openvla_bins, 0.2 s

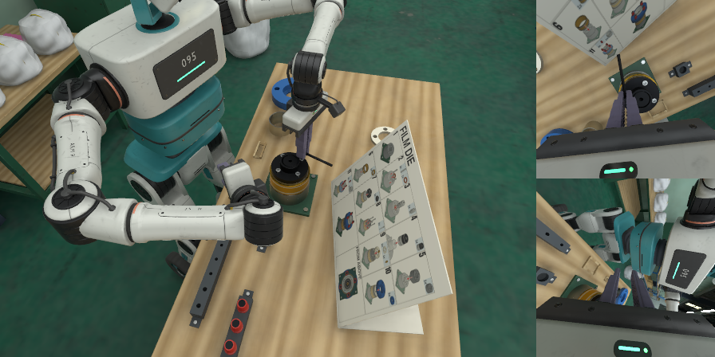R -96 -10 760, -35 -31 89, -23 -89 -40, 26. L 93 -71 897, 3 61 79, -59 65 -48, 5. Base. Camera 824, -3 -61 -79

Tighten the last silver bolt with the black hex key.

128 128 128 128 128 128 51 128 128 127 129 158 167 10 128 128 128
